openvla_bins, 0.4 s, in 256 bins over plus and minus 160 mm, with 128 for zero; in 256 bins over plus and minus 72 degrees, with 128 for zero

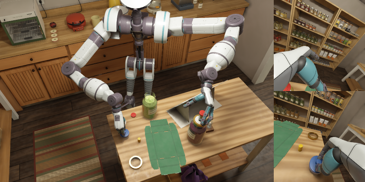R -94 290 1568, 19 67 72, -8 74 -67, 5, tips 21 39 153, 24 75 155, 9 54 81. L 329 131 1247, -67 73 14, -55 -62 56, 119, tips 21 14 152, 30 -130 154, 6 -130 154. Base. Camera 1417, -2 -67 -74

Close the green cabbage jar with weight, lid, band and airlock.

136 73 81 128 122 122 0 128 128 128 128 128 128 128 129 127 128 128 128 128 128 128 255 128 128 128 128 128 128 128 128 128 128 128 128
